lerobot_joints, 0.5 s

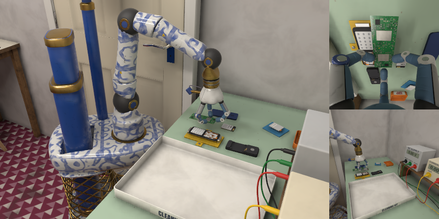R joints -32 2 -63 113 0 60 -53, 380 -192 57, 7 -7 -100, 93 38 4, 39, tips 0 -31 132, 23 14 132, -21 12 131. Torso joints 291. Base. Camera 53 -1119 698, 13 84 -52, 99 -16 -1
{"j1.pos": -31.8, "j2.pos": 1.9, "j3.pos": -63.0, "j4.pos": 113.5, "j5.pos": 0.5, "j6.pos": 60.5, "j7.pos": -53.3, "grip.pos": 27, "thumb_x.pos": 0.0, "thumb_y.pos": -31.1, "thumb_z.pos": 132.2, "index_x.pos": 23.2, "index_y.pos": 14.1, "index_z.pos": 131.9, "middle_x.pos": -21.0, "middle_y.pos": 11.9, "middle_z.pos": 131.4, "t1.pos": 291.4, "forward.pos": 0.0, "left.pos": 0.0, "turn_left.pos": 0.0}

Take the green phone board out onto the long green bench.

{"j1.pos": -37.0, "j2.pos": 1.9, "j3.pos": -56.4, "j4.pos": 119.8, "j5.pos": -0.6, "j6.pos": 56.3, "j7.pos": -42.9, "grip.pos": 26, "thumb_x.pos": 0.0, "thumb_y.pos": -30.0, "thumb_z.pos": 132.0, "index_x.pos": 21.9, "index_y.pos": 12.5, "index_z.pos": 131.1, "middle_x.pos": -20.9, "middle_y.pos": 11.8, "middle_z.pos": 131.5, "t1.pos": 291.4, "forward.pos": 0.1, "left.pos": 0.2, "turn_left.pos": 0.0}
